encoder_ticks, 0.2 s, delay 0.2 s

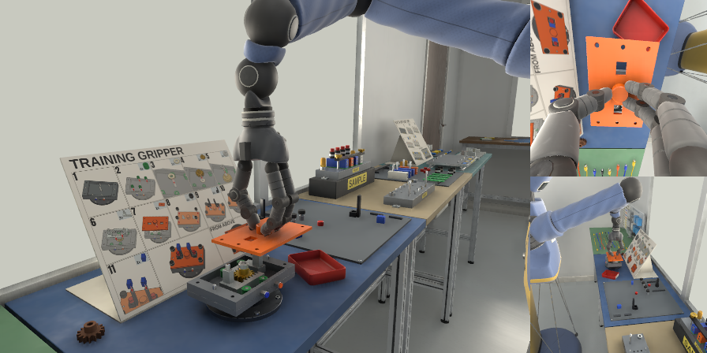R joints 116 9 -108 115 -66 19 15, 582 123 131, -4 0 -100, -100 0 4, 18, tips 0 -21 176, 15 19 178, -15 18 178. Torso joints 663. Base. Camera 185 646 342, 59 -79 -19, -80 -60 -1
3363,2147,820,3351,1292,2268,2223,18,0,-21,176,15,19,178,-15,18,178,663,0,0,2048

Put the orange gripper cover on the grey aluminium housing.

3355,2086,829,3293,1292,2274,2240,3,0,-2,168,15,3,172,-15,3,172,663,0,0,2048
